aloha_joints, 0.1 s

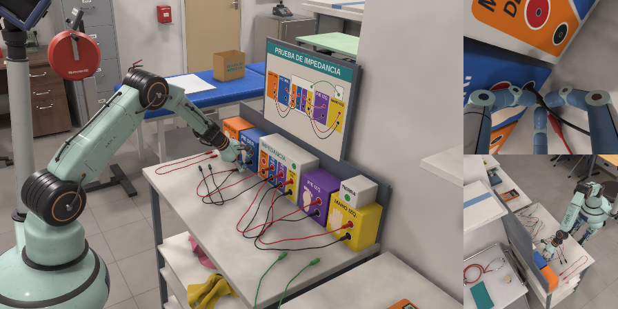R joints -22 43 85 102 -17 90, 678 221 901, 67 1 -74, -74 -3 -67, 14, tips 0 -15 132, 13 7 132, -13 7 132. Torso joints 258. Camera -59 -963 1677, 44 77 -47, 87 -49 1
[-0.387, 0.747, 1.479, 1.788, -0.292, 1.568, 0.10, 0.000, -0.015, 0.132, 0.013, 0.007, 0.132, -0.013, 0.007, 0.132, 0.258]

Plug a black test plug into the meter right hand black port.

[-0.387, 0.747, 1.480, 1.788, -0.292, 1.569, 0.12, 0.000, -0.016, 0.133, 0.014, 0.008, 0.132, -0.014, 0.008, 0.133, 0.258]
